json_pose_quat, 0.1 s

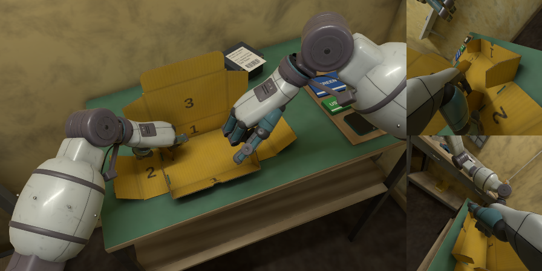R 612 4 166, 13 2 -99, -5 100 1, 0, tips 83 118 98, 32 67 102, 7 68 106. L 741 225 37, 37 3 -93, -12 99 -1, 29, tips 24 -24 133, 24 -92 135, 9 -54 92. Base. Camera 197 147 710, 64 -5 -77, -20 -97 -10
{"right": {"position": [0.612, 0.004, 0.166], "rotation": [0.064, -0.023, 0.998, 0.009], "gripper": 0.000, "thumb": [0.083, 0.118, 0.098], "index": [0.032, 0.067, 0.102], "middle": [0.007, 0.068, 0.106]}, "left": {"position": [0.741, 0.225, 0.037], "rotation": [0.187, -0.060, 0.981, 0.004], "gripper": 0.029, "thumb": [0.024, -0.024, 0.133], "index": [0.024, -0.092, 0.135], "middle": [0.009, -0.054, 0.092]}, "base": [0.000, 0.000, 0.000]}

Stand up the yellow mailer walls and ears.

{"right": {"position": [0.612, -0.001, 0.158], "rotation": [0.062, -0.017, 0.998, 0.008], "thumb": [0.078, 0.120, 0.097], "index": [0.032, 0.066, 0.098], "middle": [0.007, 0.067, 0.102]}, "left": {"position": [0.743, 0.226, 0.025], "rotation": [0.181, -0.060, 0.982, 0.008], "thumb": [0.025, -0.024, 0.133], "middle": [0.008, -0.055, 0.098]}}
